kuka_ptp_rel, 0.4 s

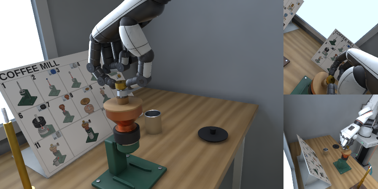R joints -30 3 117 -38 32 37, 565 256 1013, 1 0 -100, 99 13 1, 8, tips 19 44 155, 30 85 157, 9 63 99, -14 59 88, -31 58 79. Torso joints 507. Base. Camera 230 577 1168, 62 -70 -35, -77 -64 -8

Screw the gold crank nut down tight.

GRIP(11.2)
SET_thumb({thumb_x 0.8, thumb_y -9.2, thumb_z 1.2})
SET_index({index_x -2.5, index_y 9.0, index_z 1.1})
